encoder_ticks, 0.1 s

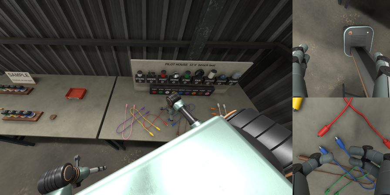R joints -10 24 107 19 -98 31, 356 -362 70, -4 -9 -100, 91 -42 0, 26, tips 0 -22 129, 12 21 130, -12 21 131. L joints -33 8 139 7 -105 91, 232 248 131, 0 -1 -100, -9 -100 1, 126, tips 0 75 145, 12 -74 147, -12 -74 147. Torso joints 906. Base. Head -26 53. Camera 118 -32 799, 54 -26 -80, -44 -90 0
1935,2318,3263,2261,931,2399,26,0,-22,129,12,21,130,-12,21,131,1670,2135,3625,2133,852,3086,126,0,75,145,12,-74,147,-12,-74,147,906,0,0,2048,1754,2655

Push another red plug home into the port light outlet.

1948,2400,3214,2319,984,2182,27,0,-22,129,12,22,130,-12,21,131,1669,2137,3625,2134,853,3087,126,0,75,145,12,-74,147,-12,-74,147,906,0,0,2048,1754,2655
